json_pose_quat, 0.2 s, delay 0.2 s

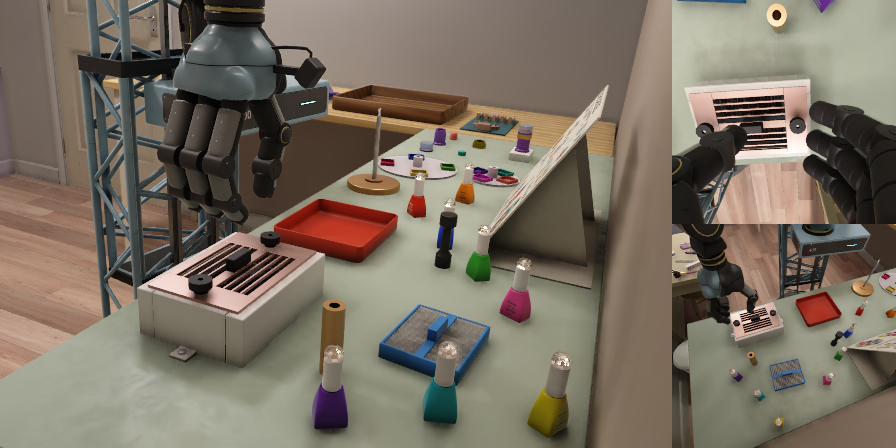R 494 -437 195, 0 0 -100, 3 -100 0, 57, tips 0 -49 176, 30 32 178, 0 32 178, -30 32 178. Camera 921 -913 407, -49 79 -36, 84 54 6
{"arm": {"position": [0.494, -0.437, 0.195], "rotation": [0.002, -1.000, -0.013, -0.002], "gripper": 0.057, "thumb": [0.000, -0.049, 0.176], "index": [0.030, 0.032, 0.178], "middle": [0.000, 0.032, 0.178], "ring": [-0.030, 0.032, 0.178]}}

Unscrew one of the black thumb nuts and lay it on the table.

{"arm": {"position": [0.480, -0.450, 0.192], "rotation": [-0.002, -0.929, 0.369, -0.001], "gripper": 0.039, "thumb": [0.000, -0.033, 0.176], "index": [0.030, 0.028, 0.178], "middle": [0.000, 0.028, 0.178], "ring": [-0.030, 0.028, 0.178]}}
